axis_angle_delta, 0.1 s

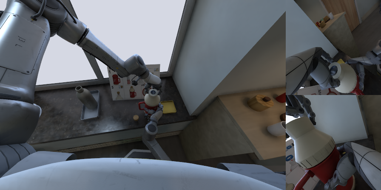R 515 -44 99, 81 39 -44, 43 -90 -1, 94, tips 9 -5 133, 26 106 136, 8 104 136, -10 103 132. L 520 -41 256, 2 1 -100, 2 100 1, 34, tips 13 -16 134, 20 -83 136, 7 -49 67, -12 -47 60. Base. Head 3 54. Camera 127 5 772, 58 3 -81, 5 -100 0

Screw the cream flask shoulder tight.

right position: 0.1 0.1 0.0; rotation: -0.70 -0.60 0.40 0.3; gripper: 7.9; thumb: -1.5 3.9 -0.1; index: 0.0 -1.2 0.2; middle: -0.1 -1.7 -0.1; ring: 0.0 -0.4 0.0
left position: -0.2 0.0 -0.1; rotation: -0.01 0.04 -1.00 24.5; gripper: 1.9; thumb: 0.7 -4.4 -1.4; index: 0.2 4.3 -1.6; middle: 0.0 0.0 0.0; ring: 0.0 0.0 0.0
base: 0.0 0.0 0.0
